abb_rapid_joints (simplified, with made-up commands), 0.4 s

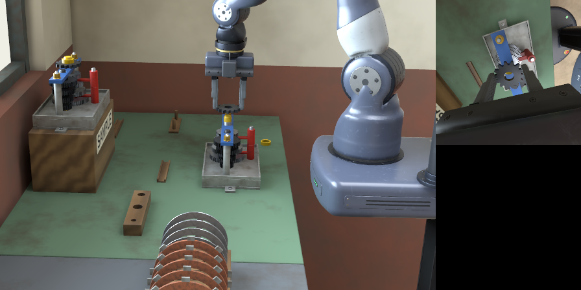R joints 26 21 110 -1 48 65, 363 -151 161, 0 -1 -100, -100 1 0, 50. Torso joints 575. Camera 368 1437 669, 1 -93 -36, -100 -2 2
MoveAbsJ [26.3,21.4,110.1,-0.7,48.1,64.7], v10, fine, tool0;
g_MoveTo 50.5;
Set_torso [574.8];

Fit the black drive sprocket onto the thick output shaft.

MoveAbsJ [26.3,22.2,110.4,-0.5,47.1,64.6], v20, fine, tool0;
g_MoveTo 44.6;
